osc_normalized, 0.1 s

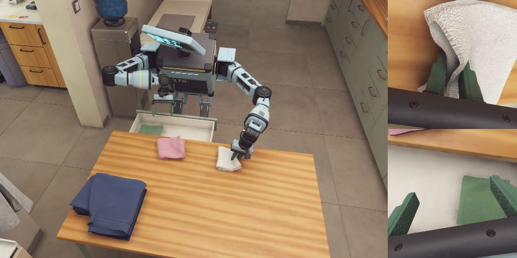R 411 -94 894, 50 2 -87, 32 -93 16, 98. L 625 368 821, 0 -29 -96, 0 -96 29, 17. Base. Camera 1671 326 2033, -71 -13 -69, -17 98 0

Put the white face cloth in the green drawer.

[0.000, 0.000, 0.000, 0.000, 0.000, 0.000, -0.79, 0.001, -0.010, 0.004, 0.004, 0.002, 0.001, 0.83, 0.000, 0.000, 0.000]
